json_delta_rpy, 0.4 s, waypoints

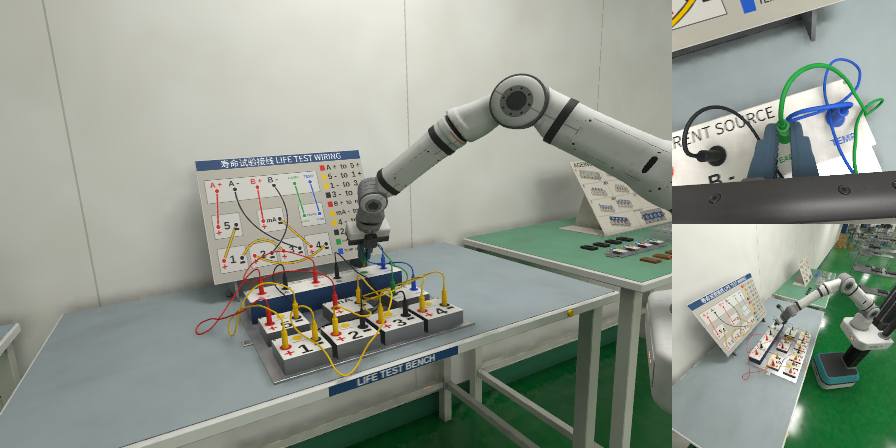R 807 -41 121, 41 -40 -82, -69 -72 1, 11. Base. Camera 225 874 421, 58 -79 -19, -81 -58 -7

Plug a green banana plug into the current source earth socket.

{"arm": {"position": {"x": 1.1, "y": 0.7, "z": -8.6}, "rotation": {"roll": 0.0, "pitch": 0.1, "yaw": 0.0}, "grip": 0.00}}
